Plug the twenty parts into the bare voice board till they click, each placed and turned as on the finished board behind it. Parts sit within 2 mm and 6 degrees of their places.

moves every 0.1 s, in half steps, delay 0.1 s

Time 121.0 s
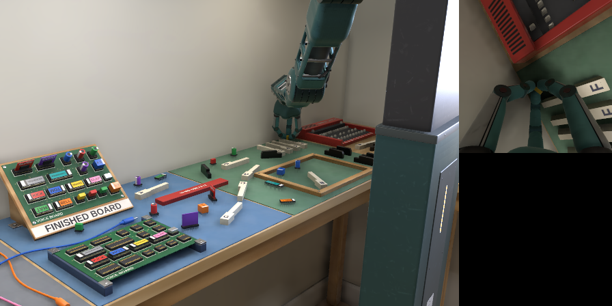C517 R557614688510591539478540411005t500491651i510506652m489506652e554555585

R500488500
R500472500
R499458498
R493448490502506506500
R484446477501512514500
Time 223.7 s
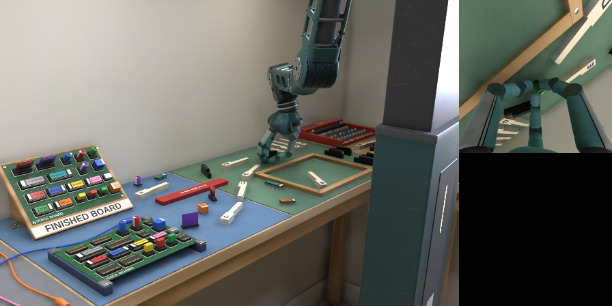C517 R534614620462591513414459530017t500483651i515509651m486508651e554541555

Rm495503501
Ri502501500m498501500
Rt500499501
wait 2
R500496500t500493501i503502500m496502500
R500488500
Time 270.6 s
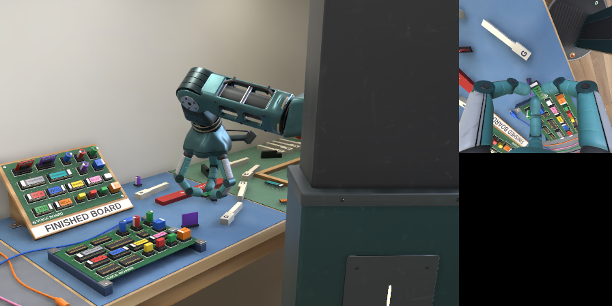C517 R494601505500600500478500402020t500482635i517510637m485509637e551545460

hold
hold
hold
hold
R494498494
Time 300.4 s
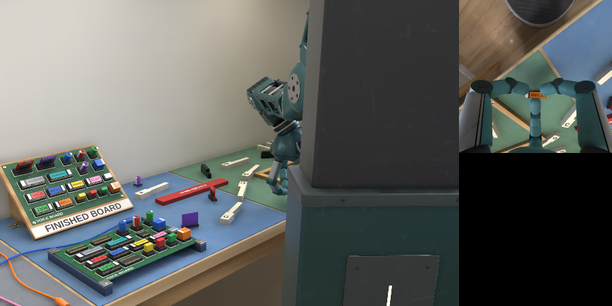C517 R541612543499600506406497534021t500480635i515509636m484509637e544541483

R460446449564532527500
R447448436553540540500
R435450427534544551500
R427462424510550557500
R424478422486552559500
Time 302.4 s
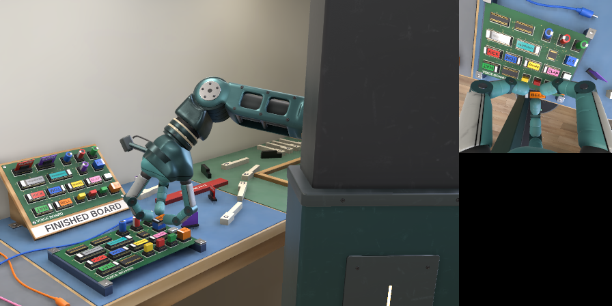C517 R469602469488599503587509548021t500480635i515509636m484509637e553545459

R459536459493528481500
R481536481499516490500
R494534494
R500524498
hold
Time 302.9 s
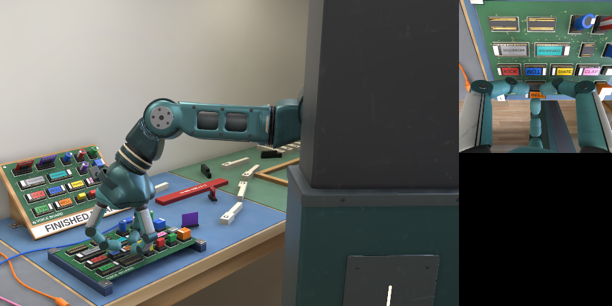C517 R462611461501600501595499530021t500480635i515509636m484509637e544544460

R500502500
hold
hold
hold
hold
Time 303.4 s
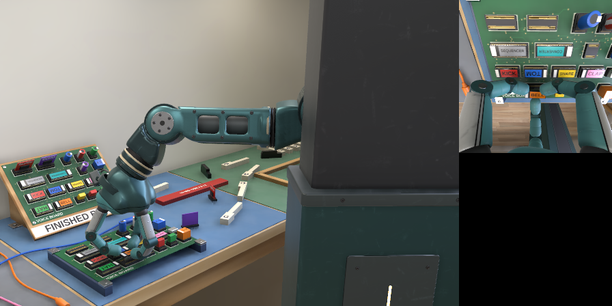C517 R462612461500600501595500530021t500480635i515509636m484509637e544544460

R498504502500496498500
R498508502502492498500
R498510500502492498500
R502508498
R502506498
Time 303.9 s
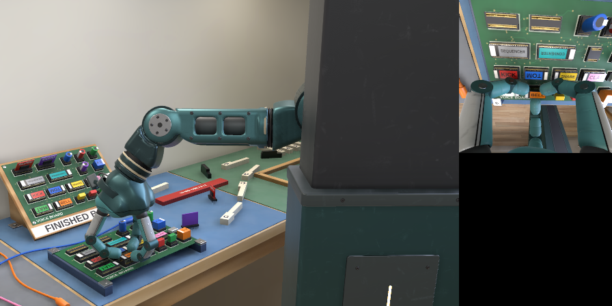C517 R462614461501600502594498534021t500480635i515509636m484509637e543544461

R502504500
hold
hold
Ri498499499m503498498
Rt500499500i500500499m502499498
Rt500499501i503501500m499501499
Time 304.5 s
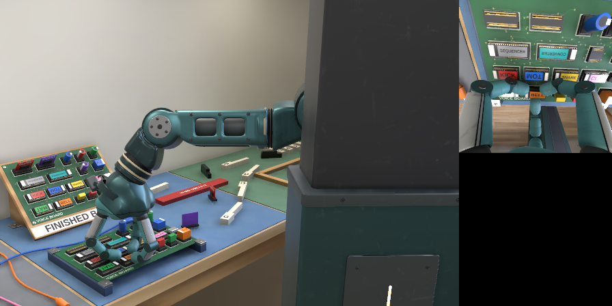C517 R462614461501600502594498535021t500480635i515509636m484509637e542544461

Rt500498501i504503500m497502500
Ri504502501m496502501
hold
Rm499501500
R498494500
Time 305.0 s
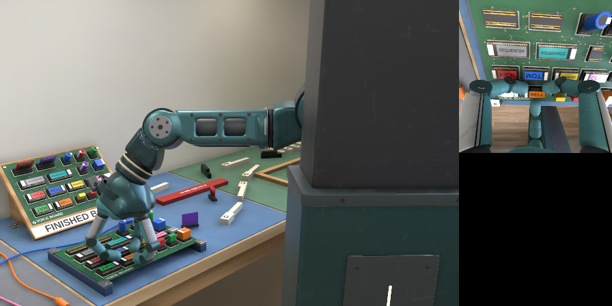C517 R462614461501600502594498534028t500478636i519511637m481511637e542544461

R500488500
R500490500
hold
hold
Rt500503500i497498500m502499500
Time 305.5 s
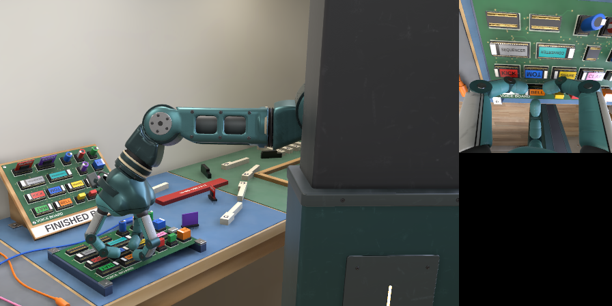C517 R462613461501600502594498534028t500477636i519511637m481511636e543544460

R500500498t500505500i495497500m504498500
R502500498498500502500t500505500m504498500
R502502498t500504500i495497499m504498500
R502502498t500503500i495497499m504498500
R502502498498500500500t500503500i496497500m504498500
R500502498t500504500i496498500m504498500
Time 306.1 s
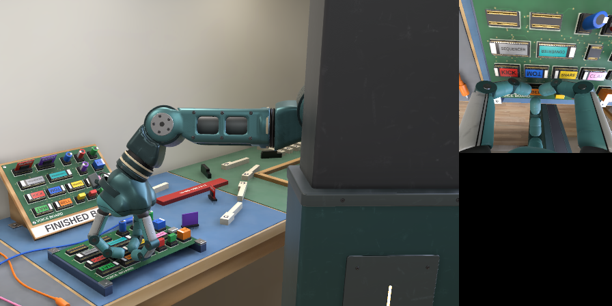C517 R462613461500600501594499534015t500484636i512507636m486508636e543544460

R500506500t500504500i496498500m504497500
R502512498t500504500i496498500m504497500
R506518498t500504500i496498500m504498500
R508526499t500504501i496498501m504498501
R508532501t500504501m504498501
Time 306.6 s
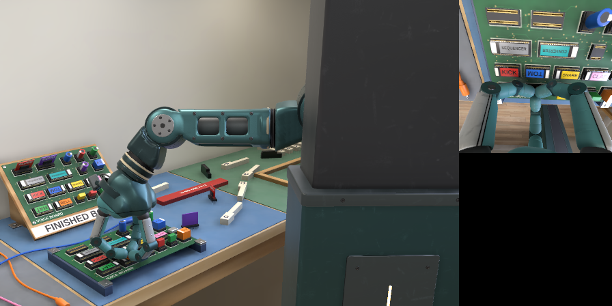C517 R462614460499600500594501534002t500490635i506504635m491505636e543544460

R508534501
R508532501t500504501
R504518500
R500502502
R500500502m504497500
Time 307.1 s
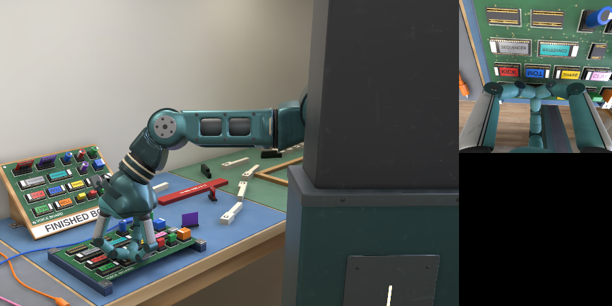C517 R462614460499600500594501534000t500493637i506503636m492505637e543544460

R500500502t500502498i497498498m503498498
Rt500506495i491495493m508495493
Rt500510492i487492489m513493489
Rt500511492i486492488m514492488
Rt500511492
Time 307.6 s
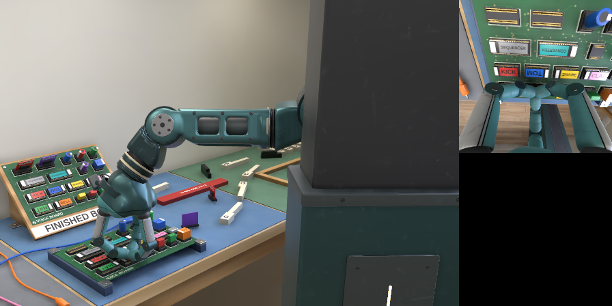C517 R462613461500600500594500534000t500493637i506503636m493504637e543544460

R500498500t500508493i489493490m511494490
R500494500t500499497i499499496m501499496
R500484500t500487501i510506499m490506499
R500474500t500484501i514508501m487508501
R505466508500496500500
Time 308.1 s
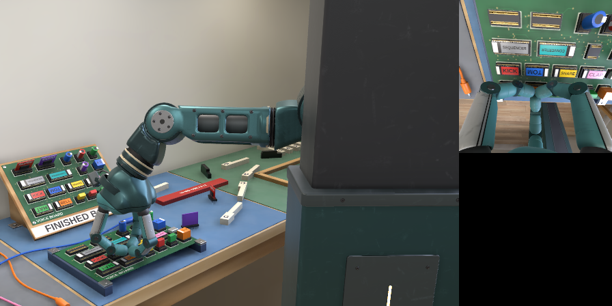C517 R462611461500600500594500534009t500486636i510506635m489506635e544544460

R511464519500490500500i507504501
R523464544500480500500
R537466571500468500500
R546474586500464500500
R542486581500468500500
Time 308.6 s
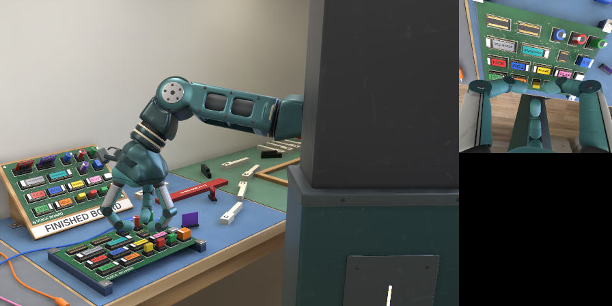C517 R469602474500600500585500553030t500477637i520511636m480511637e547545461

R532496561500478498500
R517500537500486498500
R509502517
R504502506
R502502502
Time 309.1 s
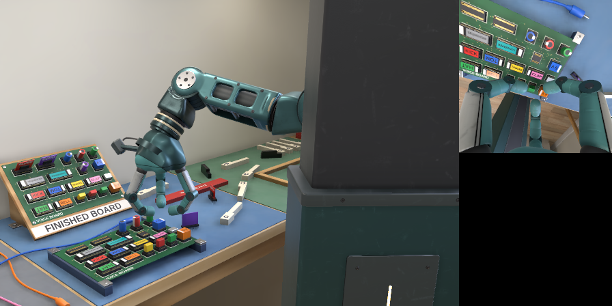C517 R474601483500600500578500562030t500477637i520511636m480511637e546545463

R500502502502500500500
hold
R500500500
hold
Rt500498502i502501503m498501502
Rt500485511i513508512m487508511
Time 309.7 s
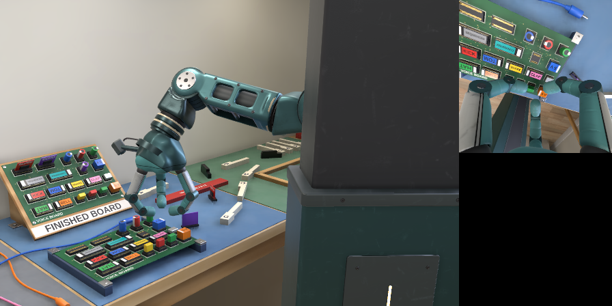C517 R474601483500600500578500562031t500476637i520512637m480512637e546545463

Rt500466516i532519517m468519517
Rt500452513i545526513m455526513
Rt500460505i539523504m461522504
Rt500473499i523513498m477513498
Rt500488498
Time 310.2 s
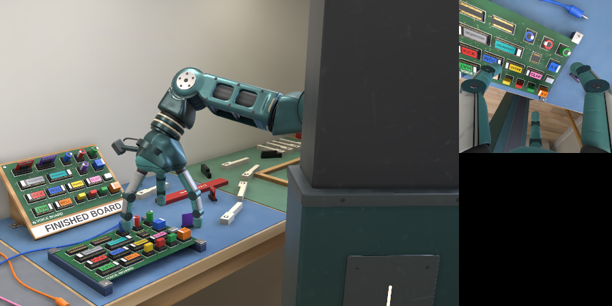C517 R474602483500600500578500562145t500421654i570541654m430541654e546545463

hold
hold
Rt500510500i496498500m504497500
R502498500t500513500i491495500m509495500
R502496502500498500500i490494499m509495499
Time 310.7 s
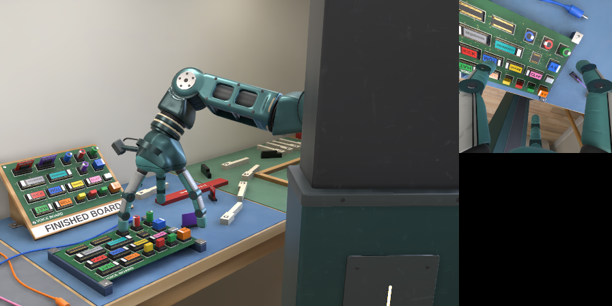C517 R474601483500600500578500562143t500422653i570540653m430540653e546545463

R502494504t500507499i491495499m508495499
R502494506500498500500i491495499m509495499
R505494508500498500500t500504500i489494500m510494500
R507492513500496500500t500505500i489493500m511494500
R511492519500494500500t500507500i489493500m511494500
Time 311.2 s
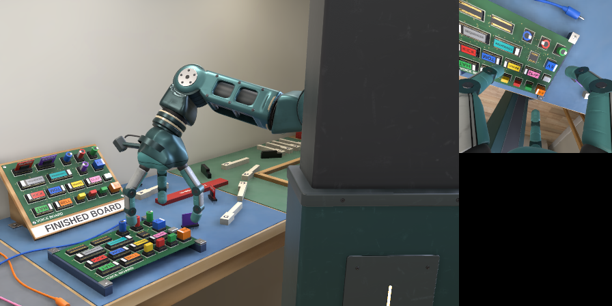C517 R475600484500600500577500563111t500433653i553531652m446531652e546545463

R512494525500490500500t500508500i489494500m511494500
R516496531500488500500t500508500i489494500m511494500
R519498538500484500500t500508500i489494500m511494500
R523500540500482498500t500509500i490494500m510494500
R523502542500482498500t500509500i490494500m510494500
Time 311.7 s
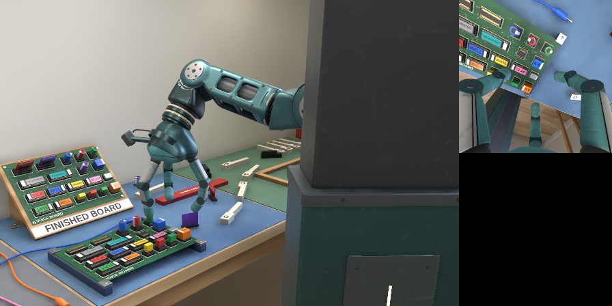C517 R480599493500600500569500573074t500447653i536521652m463521652e544544466

R523502544500482500500t500511500i490494500m510494500
R521506542500482500500t500512500i490494500m510494500
R521510536500484500500t500512500i496498500m504498500
R516510529500488498500t500512500i496498500m504497500
R512510521500492498500t500512500m503498500
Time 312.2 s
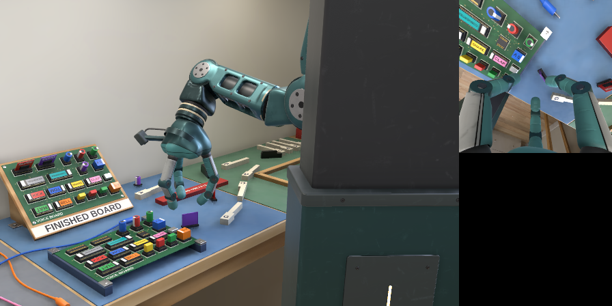C517 R485601503500600500558500582045t500465653i525514652m474515652e541544470

R507510513t500505499i492495498m508495498
R505508508500498500500t500502500i499500500m501499500
R504508506500498500500t500504499i497499499m503498499
R502510504t500512496i490494495m511494495
R500512502t500501500i501500500m501500500
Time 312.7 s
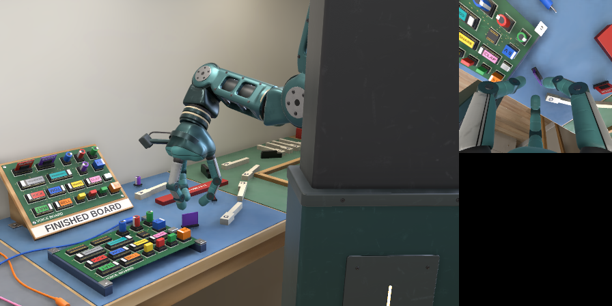C517 R486603505500600500555500583027t500476651i518510650m482510651e541543472

R500512500i505503502m495503502
R500512500t500495502
R500510498
hold
hold
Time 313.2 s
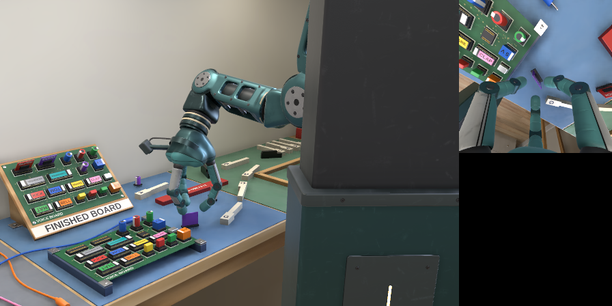C517 R486606505500600500555500583036t500474652i523513652m477513652e540543472

R500500500
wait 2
R500512500t500504500i496498500m504498500
R500524500
R500532500t500504500i496498500m504497500
R500532500t500504500i496498500m504497500
R500528500t500504500i496498500m504497500
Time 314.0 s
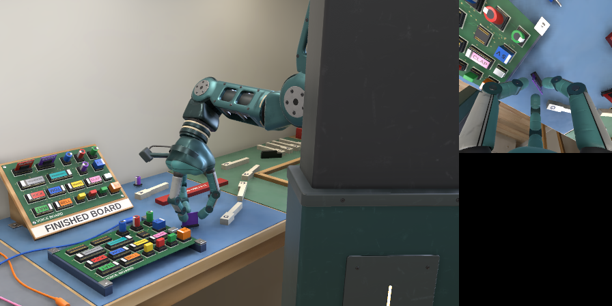C517 R486611505500600500555500583026t500479652i518511652m482510653e540543472

R500522500t500504500i496498500m505497500
R500512500t500504500i496498500m505497500
Rt500504500i496498500m505497500
Rt500504500i496498500m505497500
Rt500504500i496497500m505497500
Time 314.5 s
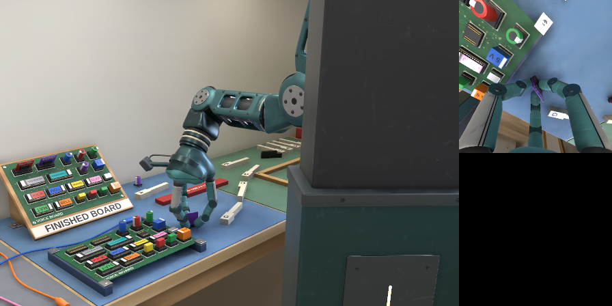C517 R486614505500600500555500583012t500485652i513507653m489506653e540543473

Rt500504500i496497500m505497500
Rt500505500i500500499m501499499
Rt500505500i500500499
Rt500506500
Rt500506500
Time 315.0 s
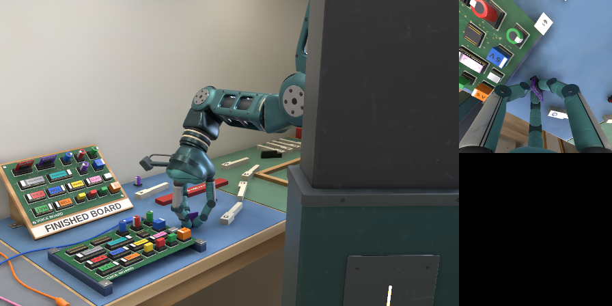C517 R486614505500600500555500583007t500491653i513508653m491505653e540543473

Rt500504498i495497498m505497498
Rt500508495i488493494m511494494
R500496502t500511492i483490490m516491490
R500488502t500511492i482490489m516491489
R500472500t500510493
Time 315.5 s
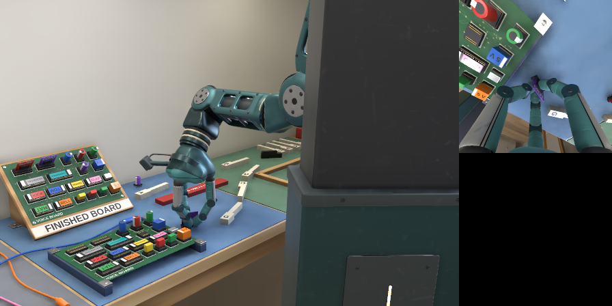C517 R486613505500600500555500583001t500494651i511506652m494504651e540543473

R500458498502496502500t500507497i489493494m510494495
R496454496509484511500t500507497m510494495
R493456491517466519500
R485460485526446528500m510494494
R476466478532432530500
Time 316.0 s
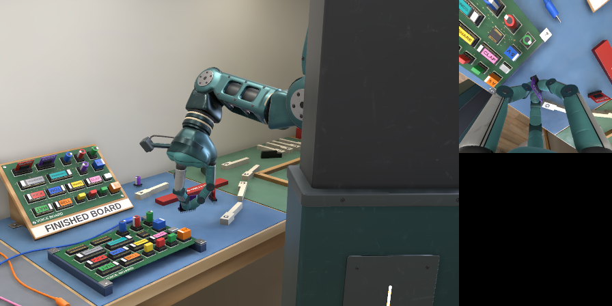C517 R484602504486599510536496593002t500494652i511507652m494504652e544544468

R470472476538424527500
R466478475540420523500t500509495i487492492m512493492
R464480477541416515500t500510494i485491491m513492491
R464482477543416509500t500511494i484491490m515491490
R464482477544418503500
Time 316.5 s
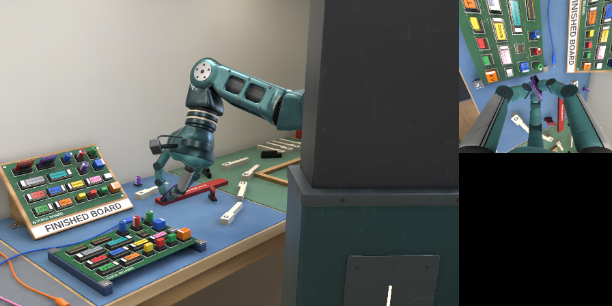C517 R474596498457587522470463588001t500494651i511506652m494504651e548545463

R464484477544418499500
R464486477545418493500
R464490477547418489500
R462496477545418483500
R461498479544418479500
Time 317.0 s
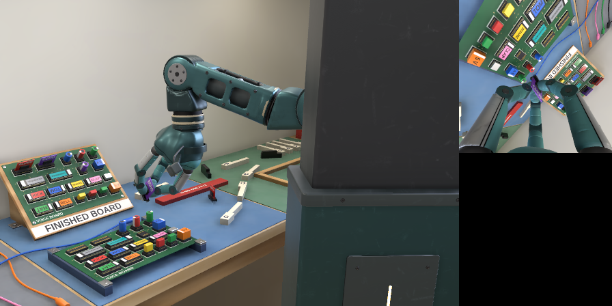C517 R465593492446582520422443526001t500494651i511506652m494504651e543544463

R461502479540420475500
R461504479536420471500
R460506477533418466500
R460510477529418464500
R458512477523418460500
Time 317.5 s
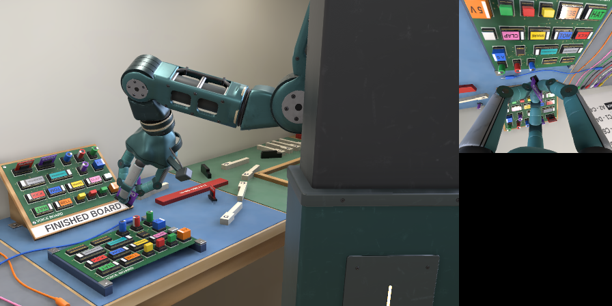C517 R455595486458590511419468450001t500494651i511506652m494504651e530542463

R458514477517420457500
R458516477509422455500
R459520479505426454500
R467526483501440460500
R479532488498458468500
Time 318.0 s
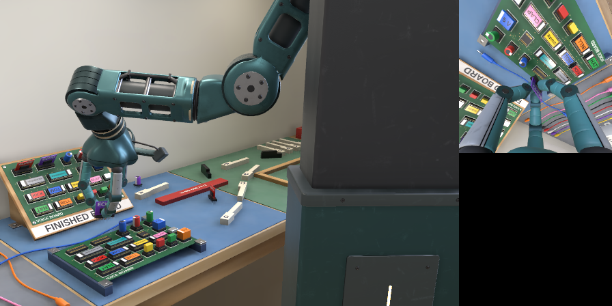C517 R446599481489599502459497409001t500494651i511506652m494504651e513536461

R492536493497478482500
R500536498498492494500
R504526500t500509495i486492492m512493492
R502512502t500507496i489493493m510494494
hold
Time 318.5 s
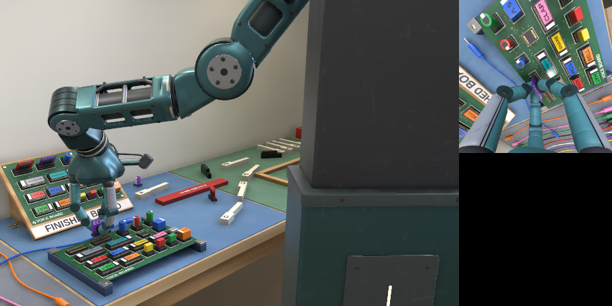C517 R445607480500600500472500404001t500494651i511506652m494504651e503529461

hold
hold
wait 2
R502502498506490504500
R502506496509482509500
R502508496508486507500
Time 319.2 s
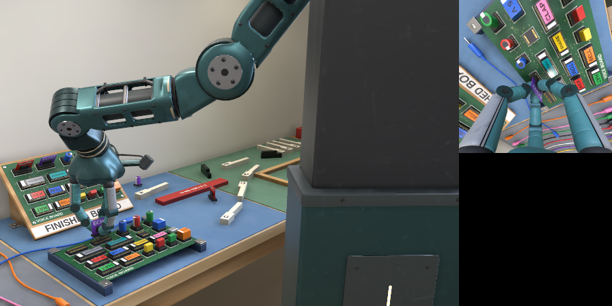C517 R445607480498600502476502403001t500494651i511506652m494504652e506532460

R498506498504494504500
R496506500
R498506500
R498504500
R500504500
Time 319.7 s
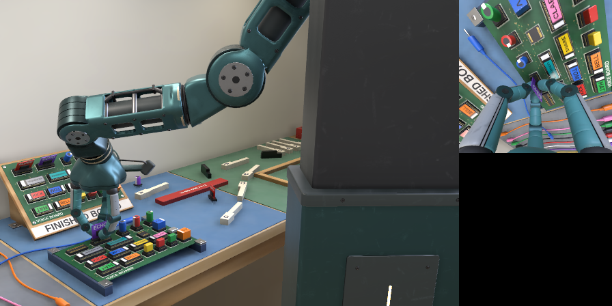C517 R444609480495600505481504402001t500494651i511506652m494504651e507532460

hold
hold
R500510498t500509495i486492492m512493492
R502520498t500515491i479488486m519489486
R506530496t500518489i476486483m523487483
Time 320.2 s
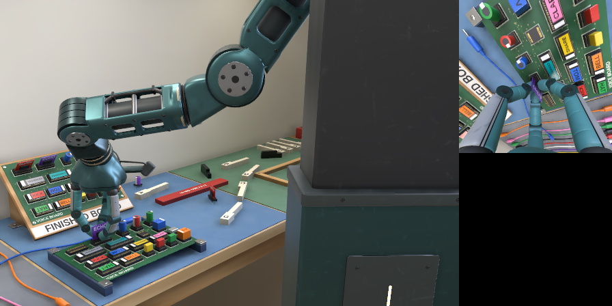C517 R444610480495600505480504402001t500494651i511506652m494504651e506532460

R506536496t500520487i473484479m525485479
R506540496t500522485i470483476m528484476
Rt500523484i469482474m529483474
R502522498m529483475
R498504500
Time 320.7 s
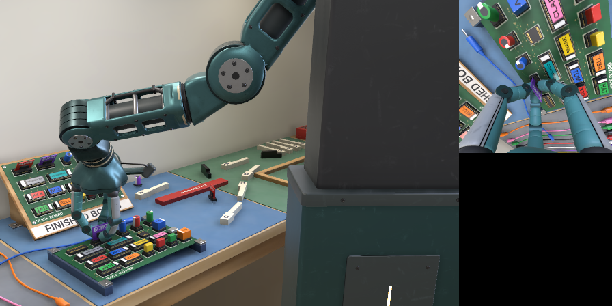C517 R445610480494600505480504402000t500494650i511506652m495503650e506531460

R498500500
hold
hold
R498496500t500518489i476486482m522487482
R496494500t500506497i491495495m508495495
